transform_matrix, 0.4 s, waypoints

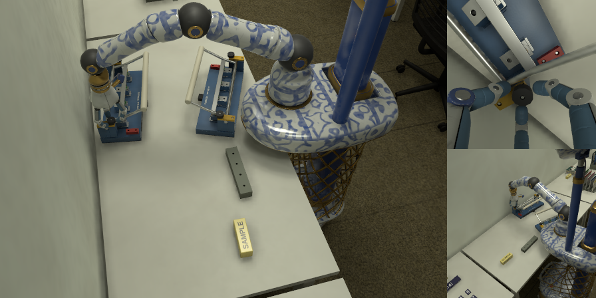R 662 -84 108, 1 -1 -100, -28 96 -2, 34, tips 0 -24 146, 22 13 146, -21 13 147. Base. Camera 528 945 1158, -15 -60 -78, -97 25 0
matrix: -0.960 -0.278 0.014 0.662 -0.278 0.960 -0.014 -0.084 -0.010 -0.017 -1.000 0.108; gripper: 0.034; thumb: 0.000 -0.024 0.146; index: 0.022 0.013 0.146; middle: -0.021 0.013 0.147
base: 0.000 0.000 0.000

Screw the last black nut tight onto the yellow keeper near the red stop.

matrix: -0.463 -0.886 0.014 0.663 -0.886 0.463 -0.014 -0.084 0.006 -0.019 -1.000 0.108; gripper: 0.033; index: 0.021 0.012 0.146
